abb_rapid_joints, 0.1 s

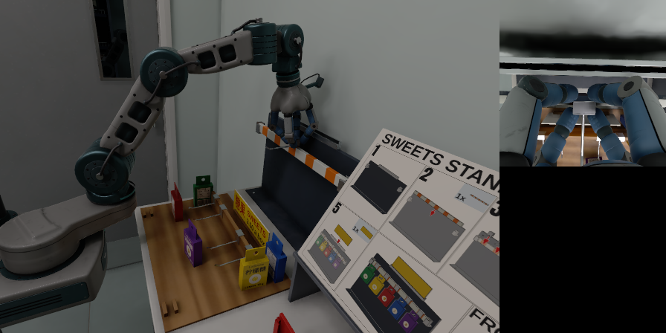R joints -25 41 26 56 -30 82 149, 691 -15 1138, 28 -1 -96, -68 -71 -19, 25, tips 0 -21 156, 21 0 156, 0 22 156, -20 0 155. Torso joints 580. Base. Camera 223 -620 1400, 43 79 -43, 89 -45 7
MoveAbsJ [-24.5,41.0,25.9,55.5,-30.4,81.8,149.1], vmax, fine, tool0;
g_MoveTo 24.5;
Set_thumb [0.0,-21.1,156.0];
Set_index [21.5,0.0,156.5];
Set_middle [0.0,22.4,155.5];
Set_ring [-20.5,0.0,155.2];
Set_torso [580.2];
Set_base [0.0,0.0,0.0];

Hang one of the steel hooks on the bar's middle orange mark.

MoveAbsJ [-27.0,43.8,26.9,54.9,-29.1,80.8,147.7], vmax, fine, tool0;
g_MoveTo 9.5;
Set_thumb [0.0,-13.5,152.9];
Set_index [7.8,0.0,149.7];
Set_middle [0.0,9.6,149.9];
Set_ring [-7.7,0.0,149.4];
Set_base [0.2,0.0,0.0];
